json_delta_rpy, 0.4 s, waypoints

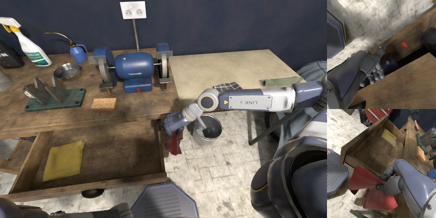R 354 -87 864, 0 0 -100, 0 100 0, 0, tips 15 35 125, 20 50 125, 5 50 126, -13 48 122, -28 88 110. L 157 434 714, 100 9 0, 0 0 100, 0, tips 64 -96 80, 20 -33 103, 5 -36 101, -8 -31 95, -22 -29 72. Base. Head -8 53. Camera 105 -11 1400, 59 -8 -80, -14 -99 0

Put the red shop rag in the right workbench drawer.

{"right": {"position": {"x": -1.7, "y": 146.4, "z": -58.6}, "rotation": {"roll": -19.9, "pitch": -0.5, "yaw": 0.5}, "thumb": {"thumb_x": 2.3, "thumb_y": 25.6, "thumb_z": -9.8}, "index": {"index_x": -0.7, "index_y": -13.7, "index_z": -5.4}, "middle": {"middle_x": 0.0, "middle_y": -6.6, "middle_z": -3.3}, "ring": {"ring_x": 0.3, "ring_y": -0.4, "ring_z": 0.2}, "little": {"little_x": 0.3, "little_y": 0.7, "little_z": 0.0}}, "left": {"position": {"x": -0.4, "y": 0.7, "z": -0.3}, "thumb": {"thumb_x": 0.1, "thumb_y": 0.1, "thumb_z": 0.0}, "index": {"index_x": 0.0, "index_y": 0.1, "index_z": 0.0}, "middle": {"middle_x": 0.0, "middle_y": 0.1, "middle_z": -0.1}, "ring": {"ring_x": 0.0, "ring_y": 0.1, "ring_z": -0.1}, "little": {"little_x": -0.1, "little_y": 0.0, "little_z": 0.1}}}
